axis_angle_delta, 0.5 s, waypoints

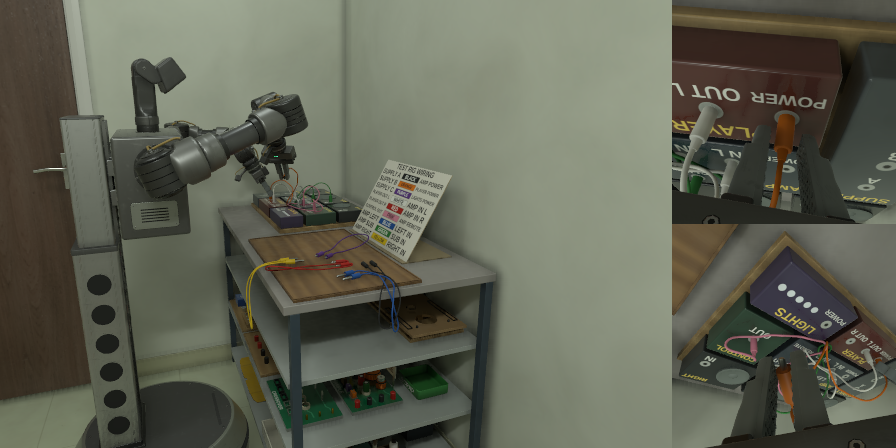R 498 177 223, 29 42 -86, -82 58 0, 12. L 532 547 89, 49 -9 -87, 17 99 0, 22. Base. Camera 39 -1516 501, 35 90 -26, 93 -36 0

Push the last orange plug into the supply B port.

right position: 0.0 0.0 0.0; gripper: 0.0
left position: -3.0 0.5 4.5; rotation: 0.83 0.55 0.12 0.1; gripper: 2.1
base: 0.0 0.0 0.0
